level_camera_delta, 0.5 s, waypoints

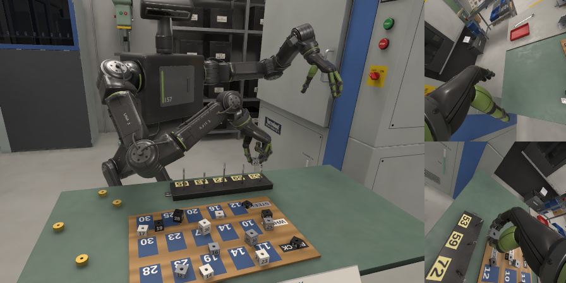R 156 350 804, -1 100 0, 99 1 14, 19, tips 15 29 124, 24 63 125, 6 63 125, -10 43 56, -22 41 51. L 392 144 950, 0 100 0, -72 0 70, 96, tips 15 12 123, 21 -106 124, 4 -106 125, -13 -107 122, -28 -104 102. Base. Camera 480, 1 34 94, 100 -3 0

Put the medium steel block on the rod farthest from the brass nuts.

R533506541501486499485t502518494i499490497m500492497r500500500l501499501 L500500500 B500500500
